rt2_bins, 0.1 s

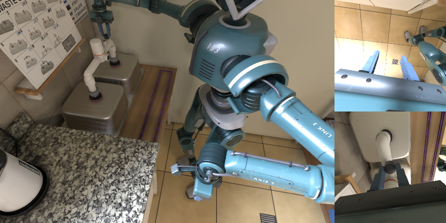R 464 -525 382, 0 1 -100, -93 36 0, 27. L 246 376 300, 0 -1 -100, -52 -85 0, 53. Base. Camera 416 544 927, -19 -62 -77, -96 27 2

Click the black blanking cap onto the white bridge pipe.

0 131 129 128 128 128 128 222 128 128 128 128 128 128 131 128 128 128
